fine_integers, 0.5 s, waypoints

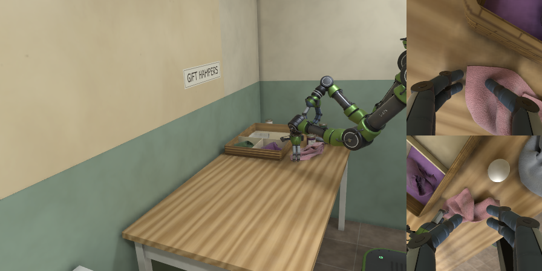R 569 -319 965, 10 10 -99, -69 -71 -14, 39, tips 0 -28 145, 12 28 147, -12 28 146. L 618 -137 798, 1 -3 -100, 32 -95 3, 35, tips 0 27 146, 12 -26 147, -12 -26 146. Base. Camera 215 1605 1500, 47 -83 -29, -88 -47 -8
56942,-31925,96517,-27889,11254,-786,3922,0,-2840,14542,1151,2819,14699,-1152,2765,14644,61772,-13722,79792,30728,5011,111,3524,0,2659,14553,1152,-2558,14688,-1151,-2591,14609,0,0,0

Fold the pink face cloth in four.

56958,-31930,96510,-27889,11254,-782,3899,0,-2833,14546,1152,2784,14693,-1152,2730,14636,61943,-14126,79598,30750,5020,90,2045,0,1863,14554,1152,-1672,14662,-1151,-1846,14659,0,1,1
